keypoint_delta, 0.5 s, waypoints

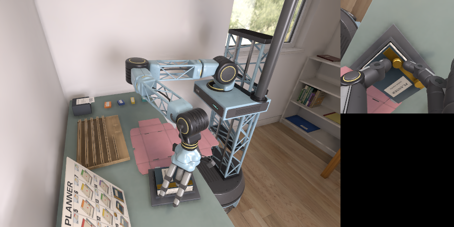R 80 632 481, -2 100 -4, -56 -4 -83, 23, tips 0 -24 176, 30 115 165, 0 22 178, -30 114 165. Base. Camera 717, 2 55 84, 100 -3 0

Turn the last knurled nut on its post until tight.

R496500500475501510542500488t500500500i500509492m500500500r500510492 B500500500
